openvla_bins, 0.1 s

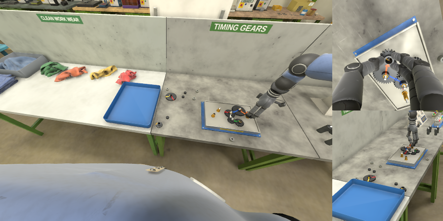R 590 14 758, 1 58 81, -66 61 -43, 15, tips 0 -19 175, 15 18 177, -15 18 177. Base. Camera 706, -1 -59 -81

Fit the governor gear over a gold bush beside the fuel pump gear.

128 129 130 128 128 128 1 128 128 128 128 128 128 128 128 128 128 128 128
